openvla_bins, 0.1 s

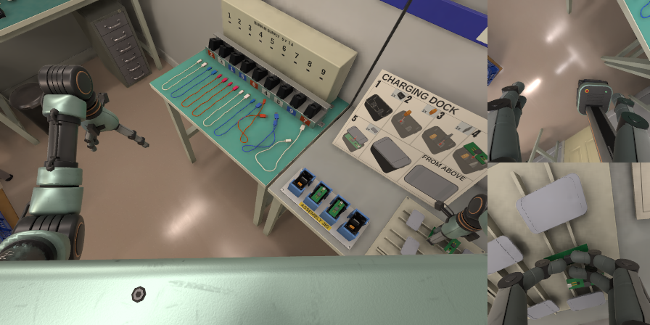R 639 247 800, 7 53 84, 88 -43 20, 4, tips 0 -12 130, 12 11 131, -12 7 130. L -367 -54 706, 0 48 88, 100 -1 1, 126, tips 0 75 145, 12 -74 147, -12 -74 147. Base. Camera 1645, 0 -47 -88

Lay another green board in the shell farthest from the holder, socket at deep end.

123 122 121 128 126 125 1 128 128 128 128 128 128 128 128 128 128 128 128 128 128 128 255 128 128 128 128 128 128 128 128 128 128 128 128
